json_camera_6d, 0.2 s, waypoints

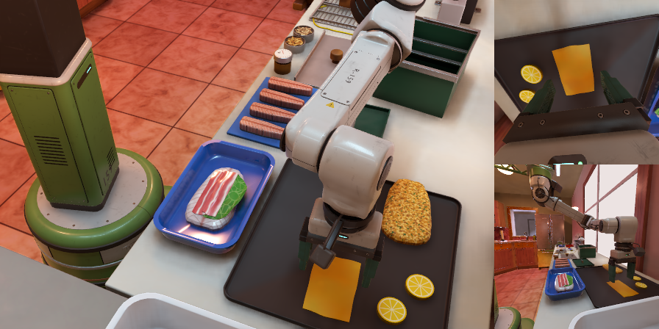R 137 160 778, -1 72 69, -95 -22 23, 87. Base. Camera 1559, 0 -72 -69
{"arm": {"position": [0.137, 0.160, 0.778], "rotation": [-0.320, 0.652, -0.687, -0.947, -0.224, 0.228], "gripper": 0.087}, "base": [0.000, 0.000, 0.000]}

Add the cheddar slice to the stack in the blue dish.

{"arm": {"position": [0.137, 0.174, 0.792], "rotation": [-0.320, 0.653, -0.687, -0.947, -0.225, 0.228], "gripper": 0.087}, "base": [0.000, 0.000, 0.000]}
